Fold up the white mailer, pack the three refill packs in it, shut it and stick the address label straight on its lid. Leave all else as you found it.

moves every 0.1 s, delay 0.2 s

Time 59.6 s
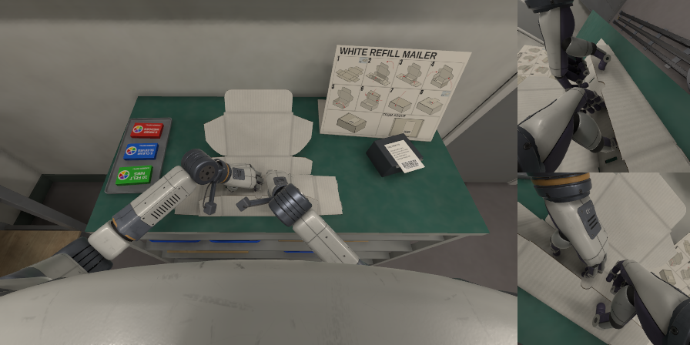C560 R509659321499600505491495599028t515518606i516578607m506544574r490540566l479539560e571632239 L487667332496598521400498491066t515494625i521413625m504412626r487412621l472410609e407622265 E500560

R506503469 Li502493500
R518492476500500501500t501498500
R531478485499500503500
R542475497499500507500t501499500
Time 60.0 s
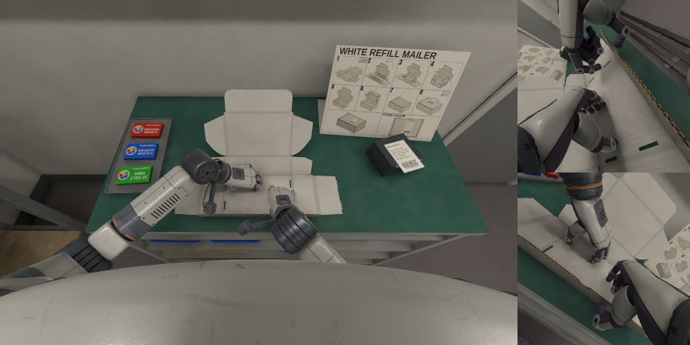C560 R512658308499600506492494599029t515517606i516578607m506544574r490540566l479539560e575631226 L487667332496598521400498491066t515494625i521413625m504412626r487412621l472410609e408622265 E500560

R547480508500500511500
R550484517500500515500
R551486522500500518500e563464500
R553488524500501519500e564456501
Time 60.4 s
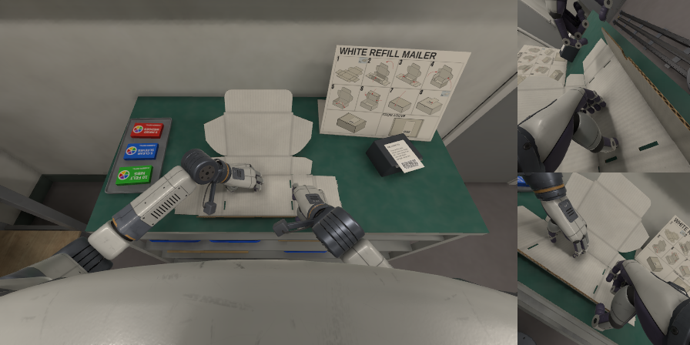C560 R527650308488599506492493599029t516516607i516578607m506544574r490540566l479539560e589625223 L487667332496598521400498491066t515494625i521413625m504412626r487412621l472410609e407622266 E500560

R549489522500501518500e555455500 Li501493501
R532492516500500512500
R512497508500500505500
R501501502 Li502491500
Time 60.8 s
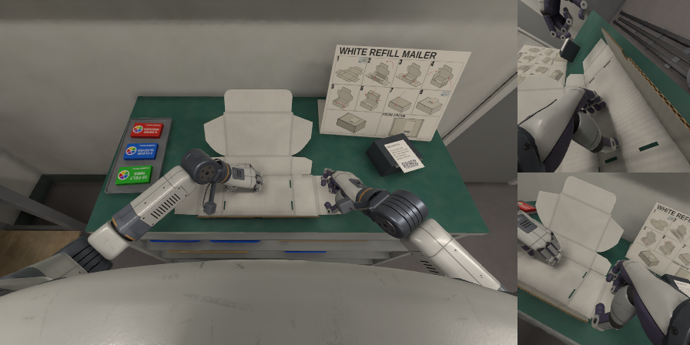C560 R547644317463593506495491599029t516516607i516578607m506544574r490540566l479539560e616606223 L487666332496598521400498491066t515494625i521414626m504412626r487412621l472410609e407622266 E500560

hold
hold
hold
Li502491499
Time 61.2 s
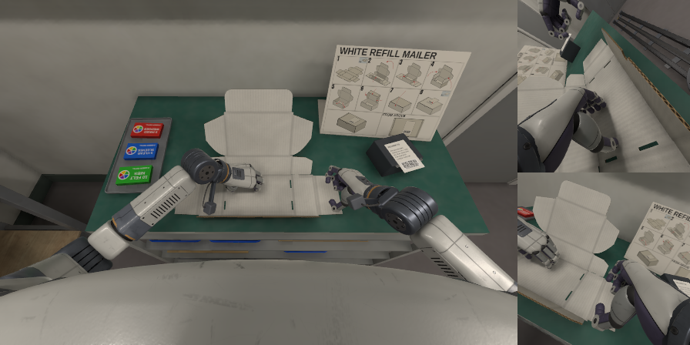C560 R547644317462592506495491599029t516516607i516578607m506544574r490540566l479539560e617606223 L487666332496598521400498491066t515494625i521413626m504412626r487412621l472410609e408622266 E500560

R501502503
hold
hold
hold
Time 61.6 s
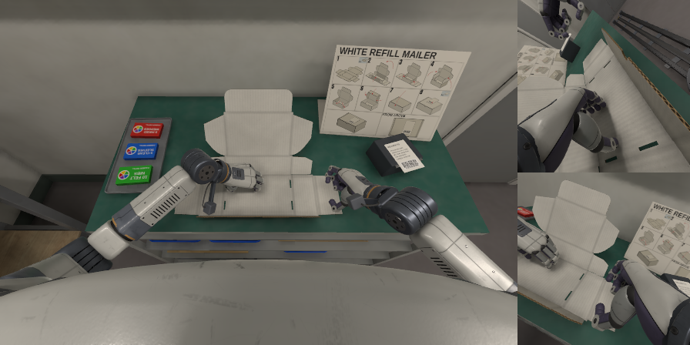C560 R548644318462592506495491599029t516516607i516578607m506544574r490540566l479539560e616606224 L487666332496598521400498491066t515494625i521413626m504412626r487412621l472410609e407622266 E500560

hold
Rt501498504i500503506m500500505r500500501
Rt503491512i500512514m499503521r500498512l501499504 Li502491499
Rt499482516i502522516m498524542r498512541l501501526
Rt496477513i504523510m498555545r496539554l497524546
Rt499480505i505514503m499553530r497565542l492558540
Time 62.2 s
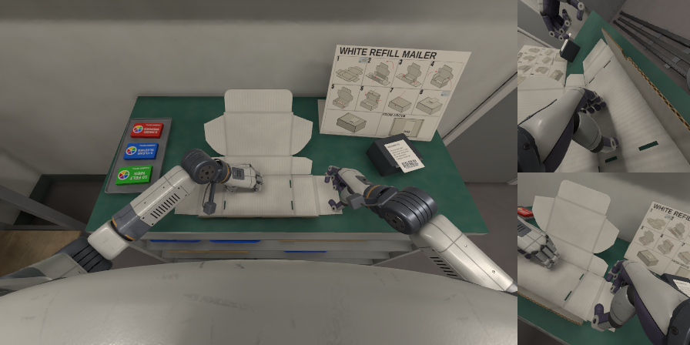C560 R548644318462592506495491599034t517514611i516582614m506543581r490539569l479539561e616606224 L487666332496598521400498491066t515494625i521413625m504412626r487412621l472410609e407622266 E500560

Rt500489500m500537509r499550518l492560519
Rt500495499i502501500m500518500r501527501l495543497
Rr501513497l500515495
Rl500507496
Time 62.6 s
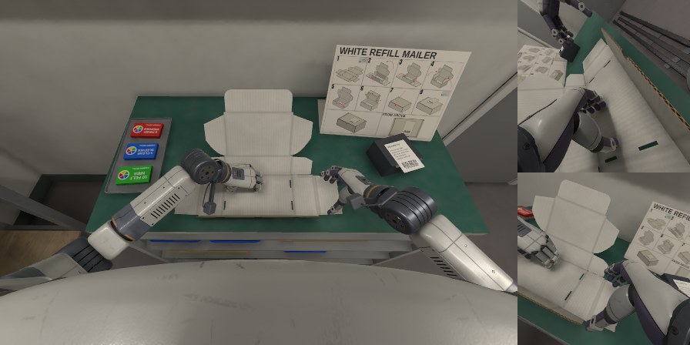C560 R548644318462592506495491599096t516489623i521605624m504599626r487597624l472593608e616606223 L487666332496598521400498491066t515494625i521412625m504412626r487412621l472410609e407622266 E500560

Rr500506499
R501501503t500505501i500495501m500494500r500494500l500498501 Li501492500
R504501512501500502500t500512501i500488501m500488500r500487500l501493504
R506501521501500503500t500514501i500486501m500488500
